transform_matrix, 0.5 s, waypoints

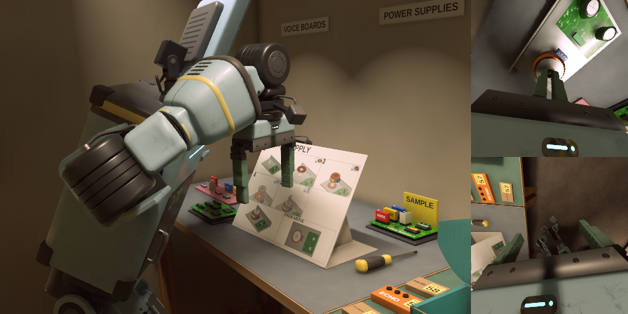R 368 -370 298, 0 0 -100, -57 -82 0, 110. L 358 614 66, 1 0 -100, -37 -93 0, 10. Base. Camera 444 -1173 518, -15 97 -20, 99 15 -5
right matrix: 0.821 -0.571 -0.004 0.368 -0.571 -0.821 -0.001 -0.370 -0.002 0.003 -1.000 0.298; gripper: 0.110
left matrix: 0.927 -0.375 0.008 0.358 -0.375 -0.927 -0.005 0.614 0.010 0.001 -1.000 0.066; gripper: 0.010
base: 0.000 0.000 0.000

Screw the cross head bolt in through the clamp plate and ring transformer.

left matrix: 0.389 -0.921 0.008 0.358 -0.921 -0.389 0.001 0.614 0.002 -0.008 -1.000 0.066; gripper: 0.000
